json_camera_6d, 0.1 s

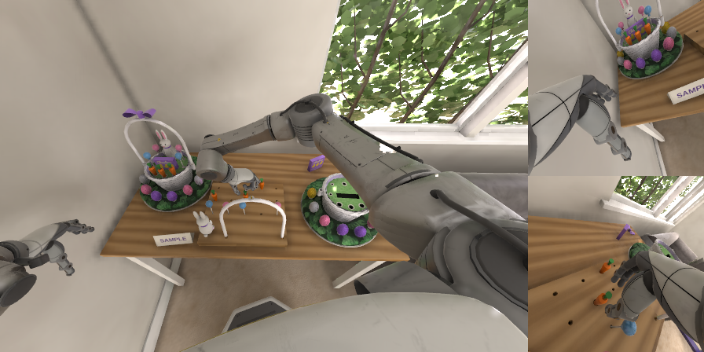R -80 56 756, 1 66 75, 89 -34 29, 46, tips 13 19 134, 26 82 135, 7 82 135, -11 43 71. L -542 214 526, -1 66 76, 30 72 -62, 104, tips 9 10 133, 25 -112 135, 6 -113 135, -11 -113 131. Base. Head -17 49. Camera 723, 0 -66 -75
{"right": {"position": [-0.080, 0.056, 0.756], "rotation": [-0.451, -0.667, 0.594, 0.893, -0.343, 0.293], "gripper": 0.046, "thumb": [0.013, 0.019, 0.134], "index": [0.026, 0.082, 0.135], "middle": [0.007, 0.082, 0.135], "ring": [-0.011, 0.043, 0.071]}, "left": {"position": [-0.542, 0.214, 0.526], "rotation": [0.955, -0.219, 0.198, 0.295, 0.723, -0.625], "gripper": 0.104, "thumb": [0.009, 0.010, 0.133], "index": [0.025, -0.112, 0.135], "middle": [0.006, -0.113, 0.135], "ring": [-0.011, -0.113, 0.131]}, "base": [0.000, 0.000, 0.000], "head": [-0.298, 0.851]}

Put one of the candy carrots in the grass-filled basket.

{"right": {"position": [-0.083, 0.057, 0.760], "rotation": [-0.452, -0.674, 0.584, 0.892, -0.341, 0.297], "gripper": 0.046, "thumb": [0.014, 0.019, 0.134], "index": [0.026, 0.082, 0.135], "middle": [0.007, 0.081, 0.135], "ring": [-0.011, 0.043, 0.071]}, "left": {"position": [-0.541, 0.214, 0.526], "rotation": [0.955, -0.219, 0.198, 0.295, 0.723, -0.625], "gripper": 0.104, "thumb": [0.009, 0.010, 0.133], "index": [0.025, -0.112, 0.135], "middle": [0.006, -0.113, 0.135], "ring": [-0.011, -0.113, 0.131]}, "base": [0.000, 0.000, 0.000], "head": [-0.296, 0.851]}
